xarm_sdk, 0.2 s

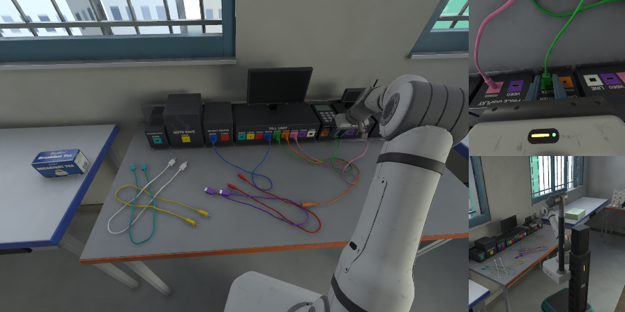R 765 -47 57, 34 13 -93, -36 93 0, 24. Base. Head 17 46. Camera 2 174 603, 66 21 -72, 30 -95 0
arm.set_servo_cartesian([764.6, -46.8, 56.7, -180.0, 21.5, -158.8])
arm.set_gripper_position(183)
base.move(0.0, 0.0, 0.0)
head.move(17.4, 45.8)

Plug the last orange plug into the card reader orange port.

arm.set_servo_cartesian([741.3, -45.9, 86.8, -180.0, 20.7, -156.0])
base.move(0.1, 0.0, 0.0)
